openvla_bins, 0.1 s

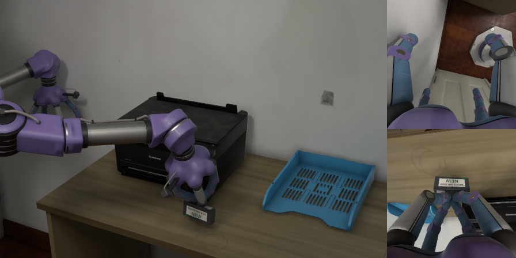R 20 184 1593, 24 68 69, -25 -65 72, 3, tips 0 -14 178, 14 2 178, 0 9 176, -10 -2 177. L -557 -9 2304, 1 91 41, 54 34 -77, 195, tips 0 110 179, 110 0 179, 0 -110 179, -110 0 179. Camera 919, -1 -91 -41

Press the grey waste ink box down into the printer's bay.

128 127 128 128 128 128 0 128 130 126 125 128 124 128 124 125 132 128 125 128 128 128 128 128 128 255 128 128 128 128 128 128 128 128 128 128 128 128
